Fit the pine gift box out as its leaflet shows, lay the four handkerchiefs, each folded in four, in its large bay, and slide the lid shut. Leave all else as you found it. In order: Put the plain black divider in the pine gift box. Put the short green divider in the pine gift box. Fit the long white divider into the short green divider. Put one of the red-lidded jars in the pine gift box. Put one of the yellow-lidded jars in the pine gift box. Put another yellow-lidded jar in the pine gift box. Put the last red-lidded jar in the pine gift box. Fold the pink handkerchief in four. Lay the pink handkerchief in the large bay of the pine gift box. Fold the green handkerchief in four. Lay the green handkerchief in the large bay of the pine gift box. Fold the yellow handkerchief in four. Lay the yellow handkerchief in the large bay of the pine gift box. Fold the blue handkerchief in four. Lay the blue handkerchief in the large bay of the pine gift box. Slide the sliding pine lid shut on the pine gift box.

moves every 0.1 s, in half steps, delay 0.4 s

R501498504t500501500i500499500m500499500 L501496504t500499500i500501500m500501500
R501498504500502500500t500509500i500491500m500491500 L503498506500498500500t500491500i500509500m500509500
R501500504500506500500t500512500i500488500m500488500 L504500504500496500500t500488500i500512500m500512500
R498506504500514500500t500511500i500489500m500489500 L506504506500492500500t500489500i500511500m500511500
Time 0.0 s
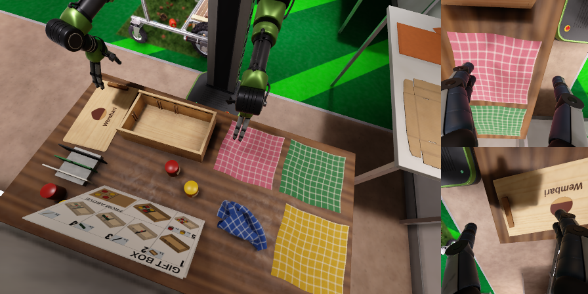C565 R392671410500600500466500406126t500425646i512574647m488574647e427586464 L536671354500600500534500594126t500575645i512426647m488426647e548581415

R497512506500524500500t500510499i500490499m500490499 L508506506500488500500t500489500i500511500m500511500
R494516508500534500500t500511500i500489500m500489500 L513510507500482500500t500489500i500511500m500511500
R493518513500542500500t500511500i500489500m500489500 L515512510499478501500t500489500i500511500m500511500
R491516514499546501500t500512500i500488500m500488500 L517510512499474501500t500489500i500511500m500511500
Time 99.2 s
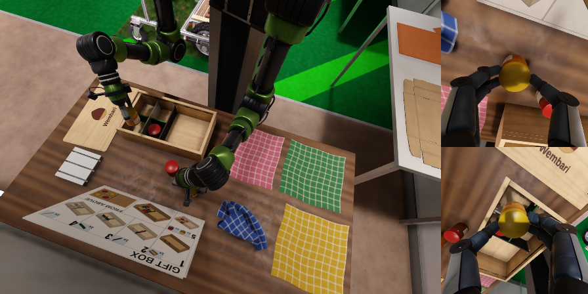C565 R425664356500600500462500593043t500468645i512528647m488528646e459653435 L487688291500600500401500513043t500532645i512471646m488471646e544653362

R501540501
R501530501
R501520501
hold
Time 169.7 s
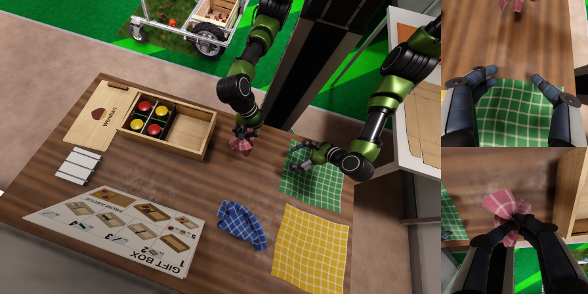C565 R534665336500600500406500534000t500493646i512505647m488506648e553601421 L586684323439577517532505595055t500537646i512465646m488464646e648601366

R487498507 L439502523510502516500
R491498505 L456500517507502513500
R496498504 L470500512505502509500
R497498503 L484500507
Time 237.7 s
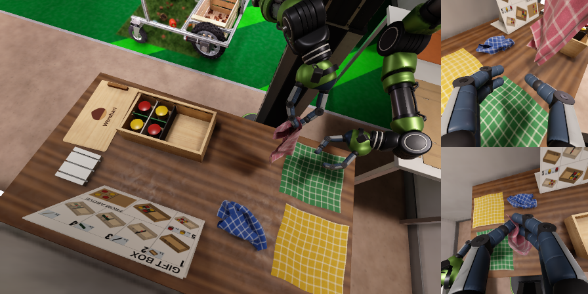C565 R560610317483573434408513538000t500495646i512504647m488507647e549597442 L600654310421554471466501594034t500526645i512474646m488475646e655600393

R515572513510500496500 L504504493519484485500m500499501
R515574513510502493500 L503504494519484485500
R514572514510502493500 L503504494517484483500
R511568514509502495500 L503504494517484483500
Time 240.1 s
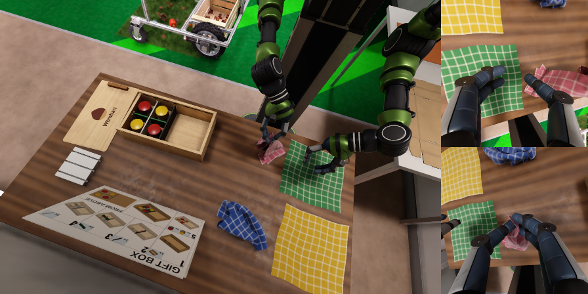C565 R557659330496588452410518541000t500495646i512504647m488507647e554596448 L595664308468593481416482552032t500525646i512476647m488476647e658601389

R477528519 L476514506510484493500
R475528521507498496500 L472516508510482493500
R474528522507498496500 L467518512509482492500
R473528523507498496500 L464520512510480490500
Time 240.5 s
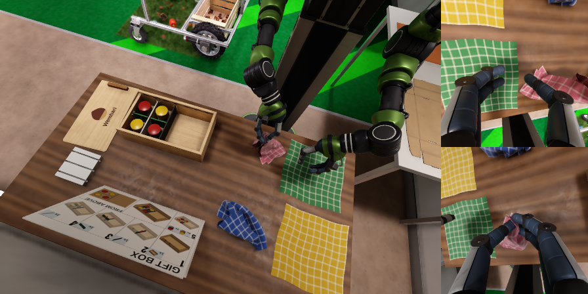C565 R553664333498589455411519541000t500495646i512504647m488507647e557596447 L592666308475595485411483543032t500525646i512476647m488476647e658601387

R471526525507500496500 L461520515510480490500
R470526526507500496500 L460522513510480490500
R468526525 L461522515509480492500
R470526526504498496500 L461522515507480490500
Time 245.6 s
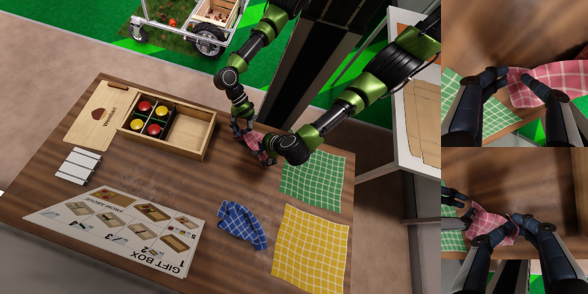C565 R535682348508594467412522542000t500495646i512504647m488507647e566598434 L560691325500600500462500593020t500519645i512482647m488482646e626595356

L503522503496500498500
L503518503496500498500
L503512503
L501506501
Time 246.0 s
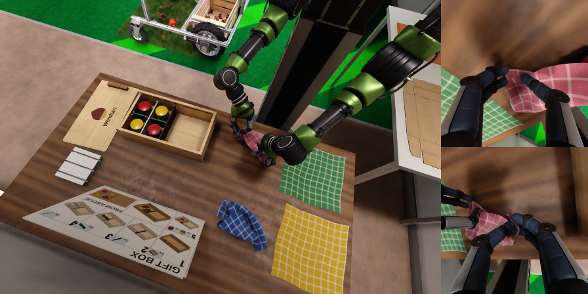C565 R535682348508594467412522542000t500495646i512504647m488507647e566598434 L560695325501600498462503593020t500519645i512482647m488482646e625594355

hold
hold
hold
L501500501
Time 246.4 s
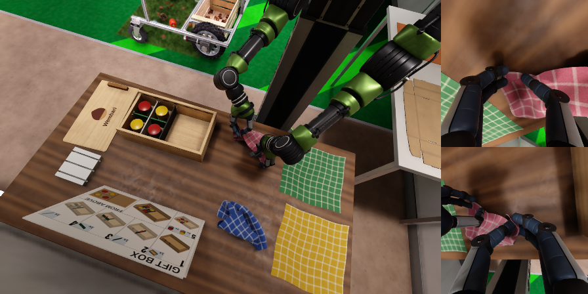C565 R535682348508594467412522542000t500495646i512504647m488507647e566598434 L560698325503600496462505593020t500519645i512482647m488482646e623593354

hold
L501502501
L501502501
L501502501
L503502500
L503502500
L503502500
L501502501
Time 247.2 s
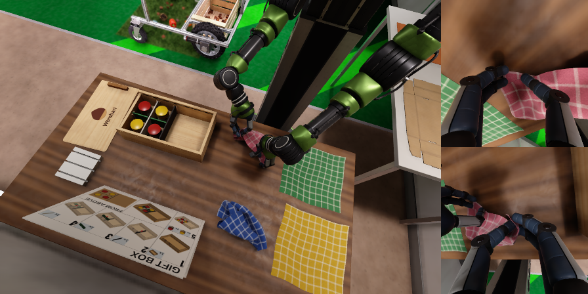C565 R535682348508594467412522542000t500495646i512504647m488507647e566598434 L560698325503600496462505593020t500519645i512482647m488482646e622592354

L501502501
hold
hold
hold
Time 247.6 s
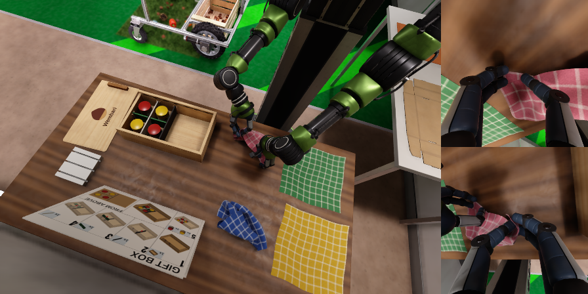C565 R535682348508594467412522542000t500495646i512504647m488507647e566598434 L560699325502600496462505593020t500519645i512482647m488482646e622592354

Lt500496500i500506500m500504500
hold
Lt500496500m500505500
Lt500496500i500506499m500505500
Lt500496500i500506499m500505500
Lt500496500i500505500m500505500
Lt500496500i500504500m500505500
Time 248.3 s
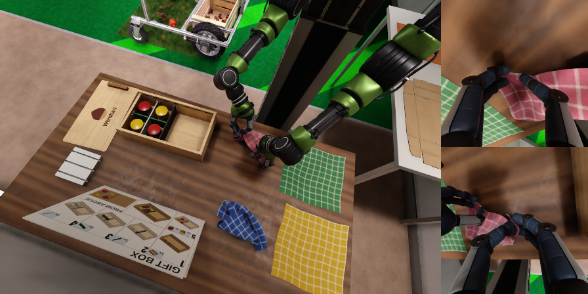C565 R535682348508594467412522542000t500495646i512504647m488507647e566598434 L560699325502600496462505593014t500516645i512486647m488484646e621592353

L501502501t500496500i500504500m500505500
Li500505500m500505500
Lt500497501i500505500m500505500
L503500500t500497501i500505500m500505500
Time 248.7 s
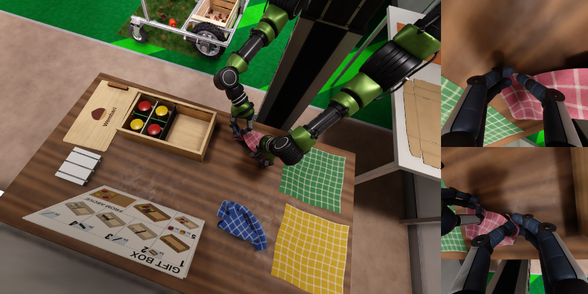C565 R535682348508594467412522542000t500495646i512504647m488507647e566598434 L560699325502600496462505593004t500512645i512492646m488490647e621592353

Lt500497501m500505500
Lt500495500
Lt500498499m500502499
Lt500492497i500508497m500507497
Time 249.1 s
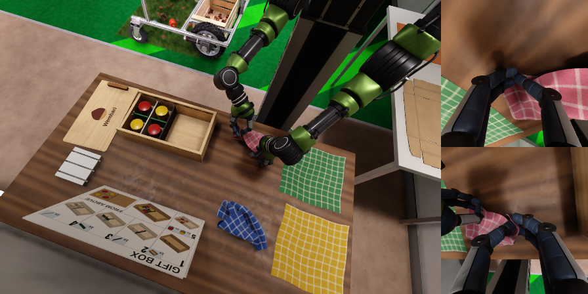C565 R535682348508594467412522542000t500495646i512504647m488507647e566598434 L560699325502600496462505593000t500507645i512496647m488495647e621592353

L503500503t500487493i500512494m500512494
Lt500484491i500514493m500514493
R501498501 L503500503
L501500501
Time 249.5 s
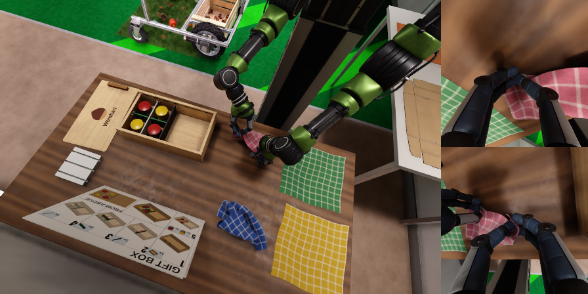C565 R535682348508594467412522542000t500495646i512504647m488507647e566598434 L560699325502600496462505593000t500506646i512497648m488497648e621592353

Lt500486493
hold
L501500501
hold
hold
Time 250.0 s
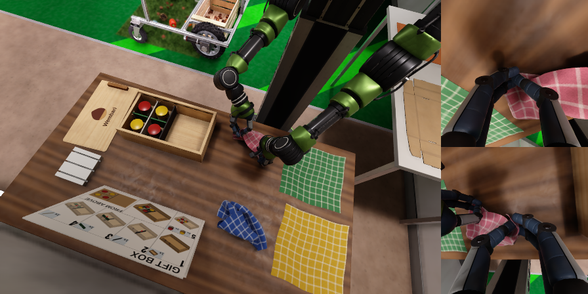C565 R535682348508594467412522542000t500495646i512504647m488507647e566598434 L560699325502600496462505593000t500503644i512499647m488499646e621592353

L501498501
L501494501
L503490500
L503484500
L501478499499500501500
L501474499
L501472499
L503472500
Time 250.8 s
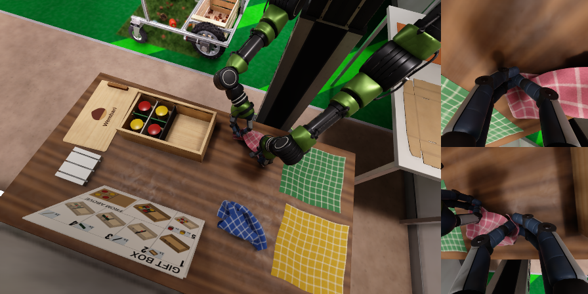C565 R535682348508594467412522542000t500495646i512504647m488507647e566598434 L560699325503600496462505593000t500504644i512499647m488499646e622592354

L500474500t500502501i500497500m500497500
L501478501
L501482501
Lt500498499i500500499m500501499
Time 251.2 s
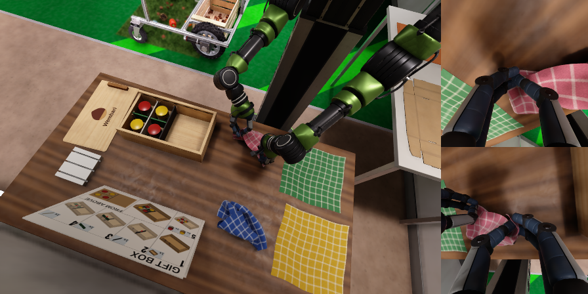C565 R535682348508594467412522542000t500495646i512504647m488507647e566598434 L560695325502600495462505593000t500504644i512499647m488499646e625594356

L501492501
Li500501499
hold
Li500502499
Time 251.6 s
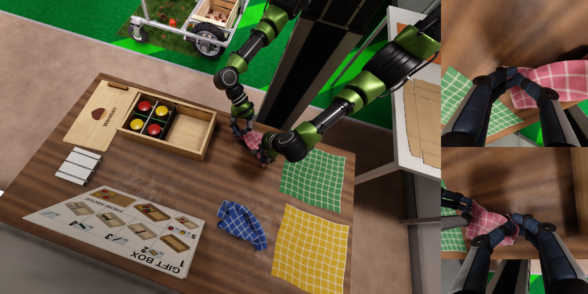C565 R535682348508594467412522542000t500495646i512504647m488507647e566598434 L560691325502600495462505593000t500505645i512496647m488496647e627595357

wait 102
L503502500
L503506500
L503512497
L504516496
L506522494
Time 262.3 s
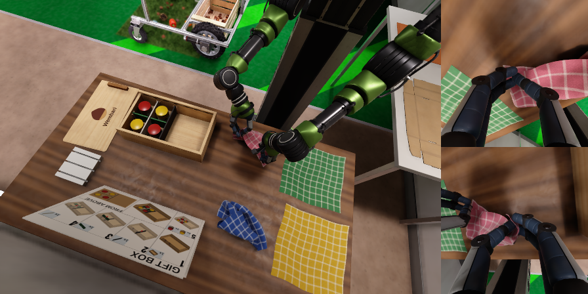C565 R535682348508594467412522542000t500495646i512504647m488507647e566598434 L560690325502600495462505593000t500504645i512496646m488496646e627595358

L506526494
L507528496
L507524496
L506518497
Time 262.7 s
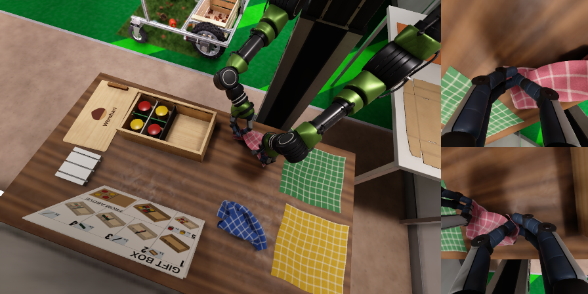C565 R535682348508594467412522542000t500495646i512504647m488507647e566598434 L560692324502600495462505593000t500504645i512496646m488496646e626595357

L504512499
hold
hold
L501500501
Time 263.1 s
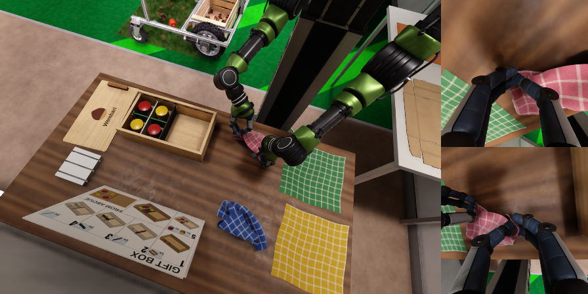C565 R535682348508594467412522542000t500495646i512504647m488507647e566598434 L561697323502600495462505592000t500504645i512496646m488496646e624593354

hold
hold
hold
hold
hold
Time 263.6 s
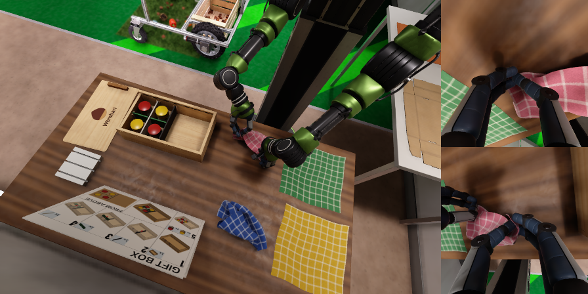C565 R535682348508594467412522542000t500495646i512504647m488507647e566598434 L561698323502600495462505593000t500504645i512496646m488496646e623593353

hold
L501500501
hold
L501502501
hold
L503502500
hold
L503502500t500495498i500508498m500507498
L501502499t500490495i500512496m500511496
L502502496t500486492i500515494m500514494
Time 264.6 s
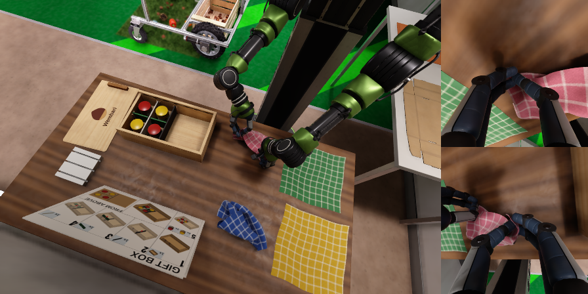C565 R535682348508594467412522542000t500495646i512504647m488507647e566598434 L561699323502600495462505593000t500504645i512496646m488496646e622592353

L500500492t500486493
L500500489
L499500484
L499500482
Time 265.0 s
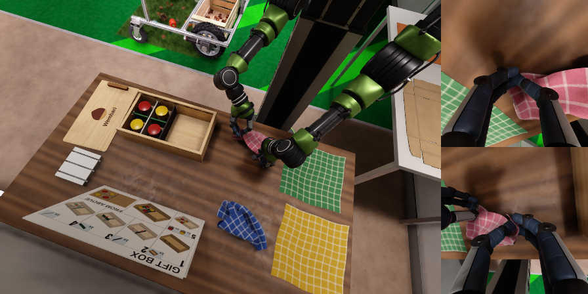C565 R535682348508594467412522542000t500495646i512504647m488507647e566598434 L561699323502600495462505593000t500504645i512499647m488499646e622592352

L499498482
L499498482
L500498483
L500500486
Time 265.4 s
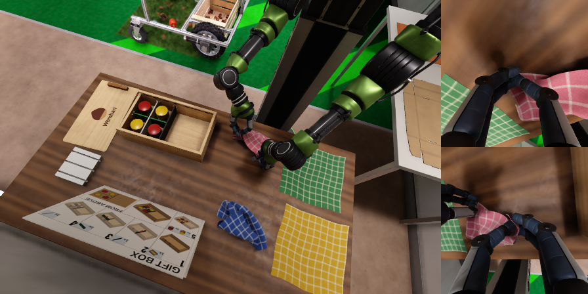C565 R535682348508594467412522542000t500495646i512504647m488507647e566598434 L561699320502600495462505593000t500503644i512500646m488500646e620591351

L502500490
hold
hold
hold
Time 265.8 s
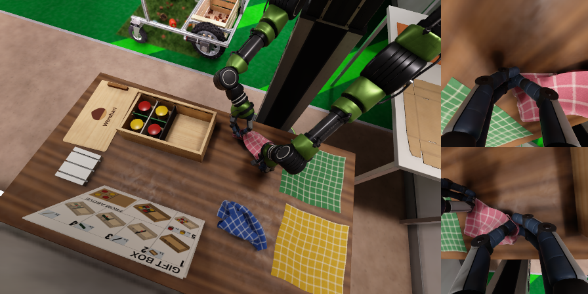C565 R535682348508594467412522542000t500495646i512504647m488507647e566598434 L561699317502600495462505593000t500503644i512500646m488500646e618589347

hold
L501498501m500511495
L501494501t500494496i500504497m500504497
L501490501t500508500i500489500m500489500
L501484501499498501500t500520501i500479500m500482500
L503482503499496501500t500521502i500478501m500481501
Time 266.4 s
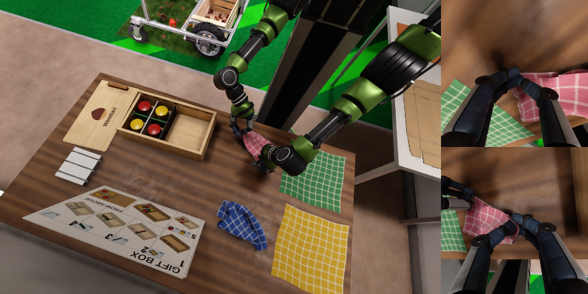C565 R535682348508594467412522542000t500495646i512504647m488507647e566598434 L561699316502600495462505593000t500503644i512500646m488500646e617588346

L503480503500492500500t500515501m500484501
L503482503500480500500i500492500
L501484504501470501500
L503488506501462501500
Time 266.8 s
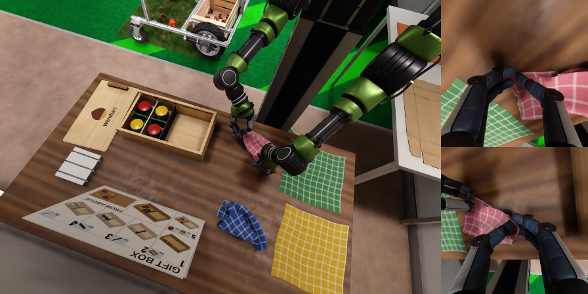C565 R535682348508594467412522542000t500495646i512504647m488507647e566598434 L560698316502600495462505592009t500515645i512488646m488489646e618589347

L503488506501460501500
L503490506501458501500
L503490506501458501500
L503490506500458503500
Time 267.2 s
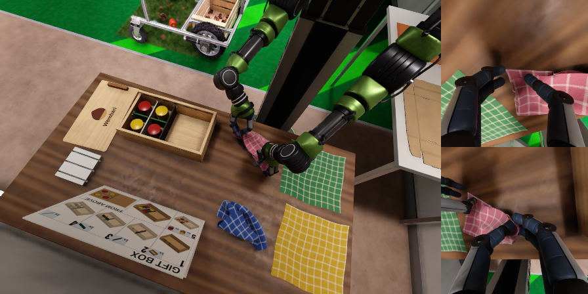C565 R535682348508594467412522542000t500495646i512504647m488507647e566598434 L561695317502600495451505587031t500525645i512476647m488477647e623592351

L503490506499458501500
L503488506500458500500
L503488506500460500500
L503490506501462501500
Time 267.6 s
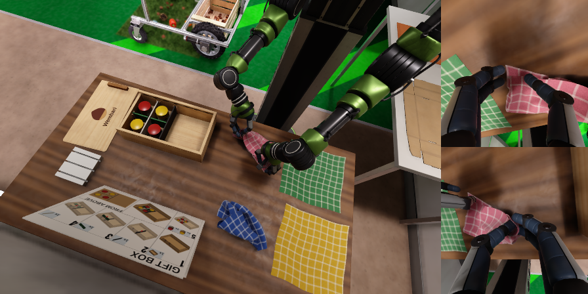C565 R535682348508594467412522542000t500495646i512504647m488507647e566598434 L561694317503600497432504573032t500525645i512476647m488476647e628595355

L503492506500466503500
L503494506500474503500
L501494504500482500500
hold
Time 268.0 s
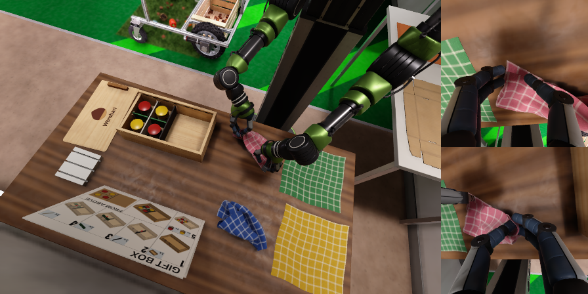C565 R535682348508594467412522542000t500495646i512504647m488507647e566598434 L561692318503600498417504555032t500525645i512476647m488476647e632597359

hold
hold
hold
L501500501499504501500
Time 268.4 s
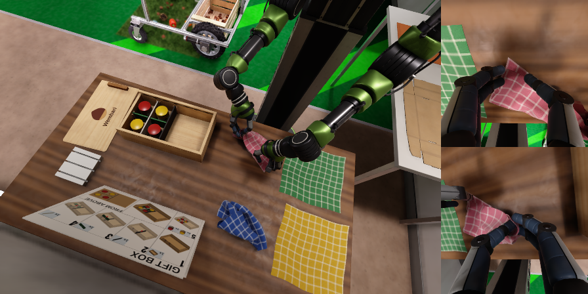C565 R535682348508594467412522542000t500495646i512504647m488507647e566598434 L561691319503600498409503542032t500525645i512476647m488476647e636598362

L501500501499508501500t500496499i500503499m500503499
L500502503499514501500t500498500i500502500m500501500
L497504503499522501500t500495499i500504499m500504499
L497506503499530501500t500501500i500499500m500499500
L496506501499536501500i500499500m500500501
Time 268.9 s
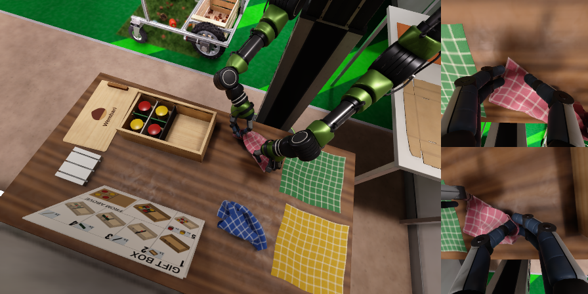C565 R535682348508594467412522542000t500495646i512504647m488507647e566598434 L561691319503600498409503542031t500525645i512476647m488476647e636598362

L496506501499538501500t500502501i500499501m500499501
L494506503500540503500
L496506504498540504500
L494504503498540504500
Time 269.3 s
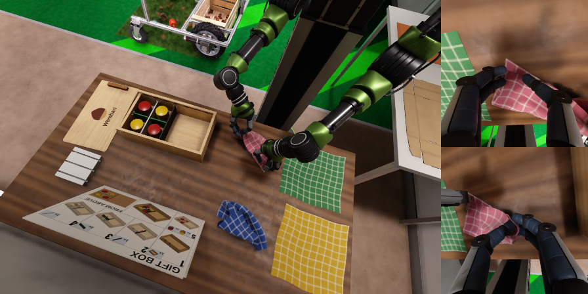C565 R535682348508594467412522542000t500495646i512504647m488507647e566598434 L561692319502600497416503554026t500522645i512478646m488478646e634598361

L496506504497540503500
L494506503499540501500
L497508503499540501500
L496508501499538501500
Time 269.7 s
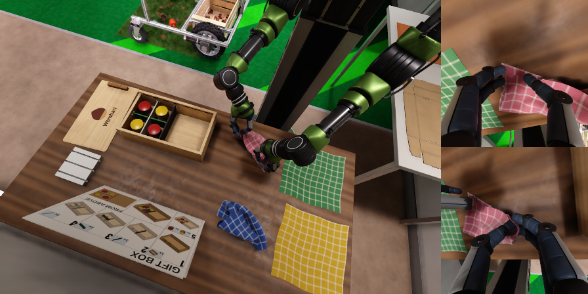C565 R535682348508594467412522542000t500495646i512504647m488507647e566598434 L559693319499600496430502571029t500523646i512478647m488478647e631596358

L497510503499532501500
L497512503499522501500
L500514503
L501514501
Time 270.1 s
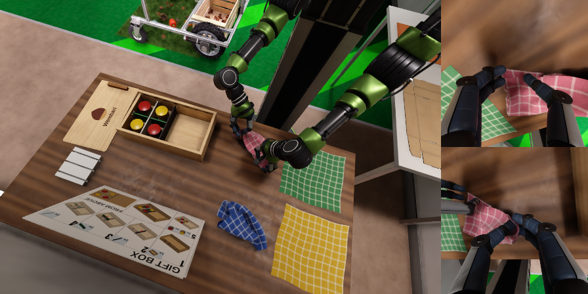C565 R535682348508594467412522542000t500495646i512504647m488507647e566598434 L558694319497600495448503586029t500523646i512478647m488478647e627594355

L501512501500502500500
hold
hold
L501500499
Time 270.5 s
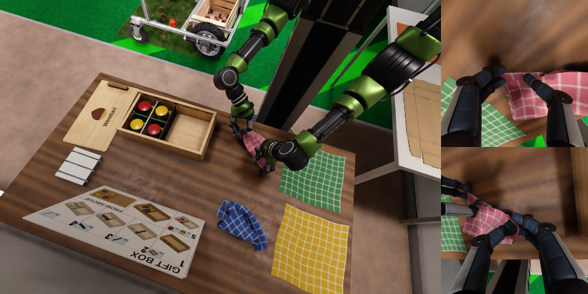C565 R535682348508594467412522542000t500495646i512504647m488507647e566598434 L558697319496600495459503591029t500523646i512478647m488478647e623592352

hold
hold
hold
hold
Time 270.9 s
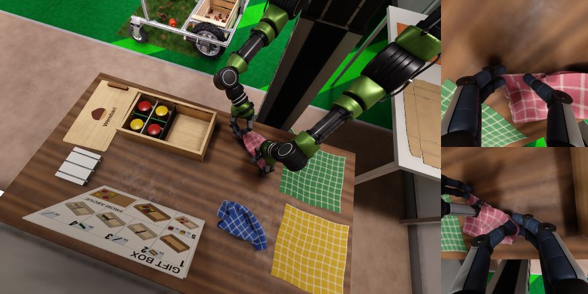C565 R535682348508594467412522542000t500495646i512504647m488507647e566598434 L558698319496600495460503591029t500523646i512478647m488478647e621591351

hold
L501500501
L501502501
hold
L501502501
L501504501
hold
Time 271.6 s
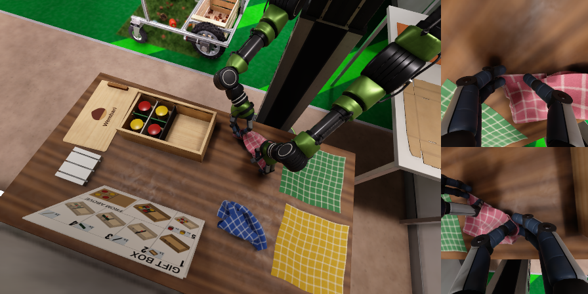C565 R535682348508594467412522542000t500495646i512504647m488507647e566598434 L558698319496600495460503591029t500523646i512478647m488478647e621591350

L501504501
L501504501
hold
hold
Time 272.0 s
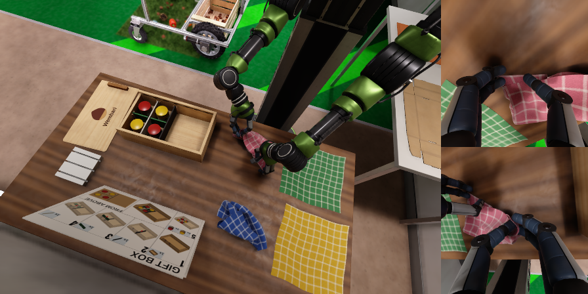C565 R535682348508594467412522542000t500495646i512504647m488507647e566598434 L558699319496600495460503591029t500523646i512478647m488478647e620591350

L501502501
hold
hold
hold
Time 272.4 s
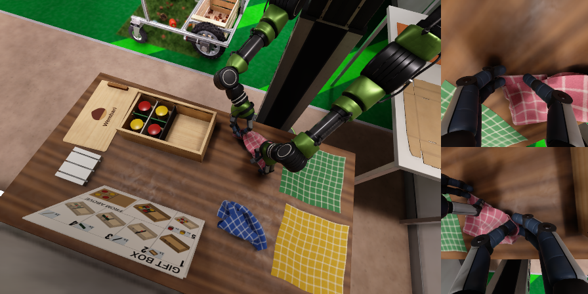C565 R535682348508594467412522542000t500495646i512504647m488507647e566598434 L558699319496600495460503591028t500523645i512478647m488478647e620590349

Lt500496501i500505500m500506500
Lt500496500
Lt500495500i500506500
L504502502t500494500i500506500m500506500
Li500506500m500506500
Lt500495500i500506500
Lt500495500i500506500m500506500
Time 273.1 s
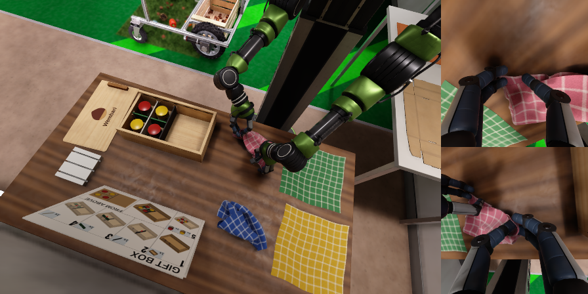C565 R535682348508594467412522542000t500495646i512504647m488507647e566598434 L558699319496600495460503591021t500520646i512482647m488482647e620590349

Lt500495500i500506500m500506500
Lt500495500i500506500
Lt500495500i500506500m500506500
Lt500494499i500506499m500502499
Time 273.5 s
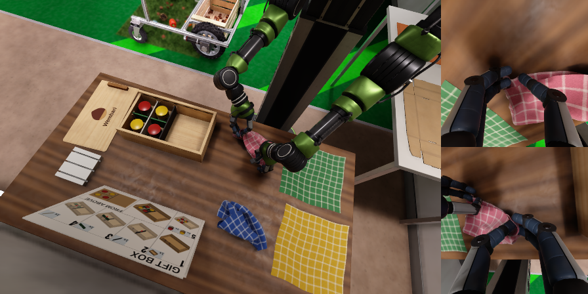C565 R535682348508594467412522542000t500495646i512504647m488507647e566598434 L558699319496600495460503591010t500515645i512488647m488488647e620590349

Lt500494500i500506500
L501502501t500495500
Lt500495500
Lt500498499i500503498m500501500
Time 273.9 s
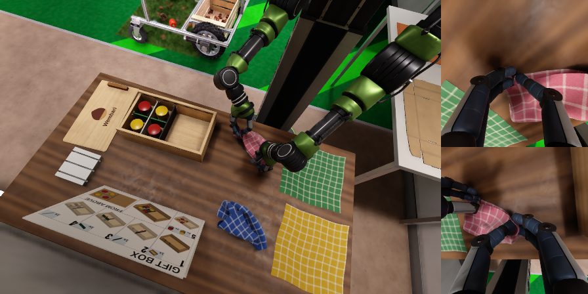C565 R535682348508594467412522542000t500495646i512504647m488507647e566598434 L558699319496600495460503591000t500509646i512495647m488493647e620590350

Lt500493496i500508496m500506498
Lt500488494i500512494m500510496
Lt500485492i500514493m500512495
hold
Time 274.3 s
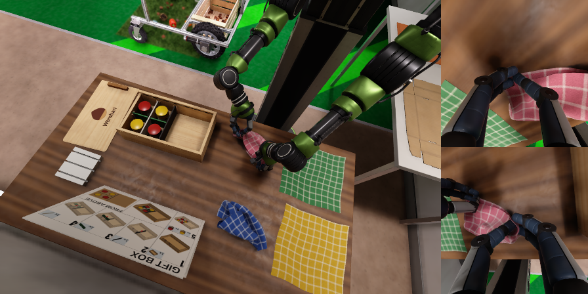C565 R535682348508594467412522542000t500495646i512504647m488507647e566598434 L558699319496600495460503591000t500505646i512497648m488492646e620590349

hold
hold
hold
hold
